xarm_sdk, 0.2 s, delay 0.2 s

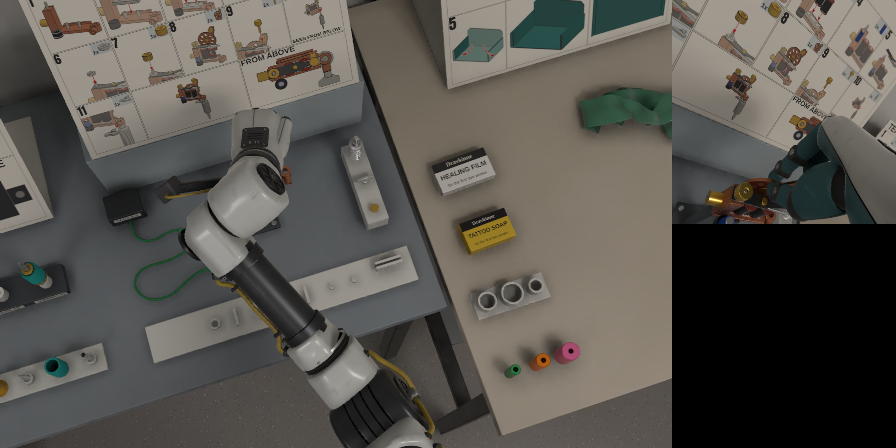R 573 -469 228, 5 -12 -99, 68 -72 12, 0, tips 17 40 124, 21 52 126, 6 45 63, -10 43 56, -22 42 51. Base. Camera 200 -209 1327, 19 -22 -96, -75 -66 0
arm.set_servo_cartesian([573.4, -468.8, 228.0, 173.1, 2.4, 43.1])
arm.set_gripper_position(0)
arm.move_thumb(17.5, 39.8, 124.4)
arm.move_index(21.1, 51.9, 126.1)
arm.move_middle(6.4, 45.2, 62.6)
arm.move_ring(-10.0, 42.9, 56.1)
arm.move_little(-22.0, 42.0, 50.6)
base.move(0.0, 0.0, 0.0)

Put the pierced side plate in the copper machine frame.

arm.set_servo_cartesian([573.2, -468.2, 222.5, 172.4, 2.4, 44.0])
arm.move_thumb(21.3, 54.3, 119.1)
arm.move_index(19.1, 37.2, 120.0)
arm.move_ring(-10.1, 43.1, 56.0)
arm.move_little(-21.6, 42.1, 50.5)
